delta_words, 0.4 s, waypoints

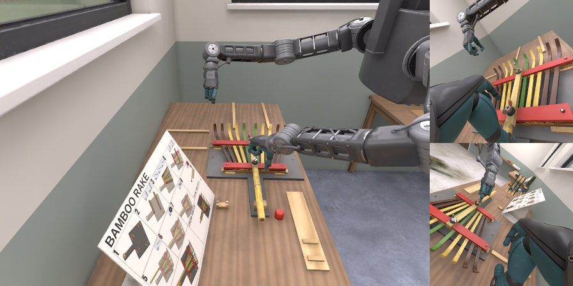R -6 469 1091, 0 100 0, -4 0 -100, 25, tips 16 19 106, 16 75 108, 6 43 74, -10 40 66. L 165 566 785, -10 98 19, 45 22 -86, 53, tips 15 0 124, 15 -93 125, 7 -44 74, -10 -40 66. Base. Camera 650, 0 54 84, 100 0 0

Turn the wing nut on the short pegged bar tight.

R right 0 open 1t500500500i500500500m500500500r500500500 L down 15 away 1 tipnear 1 open 1t500500500m500500500r500500499 B500500500
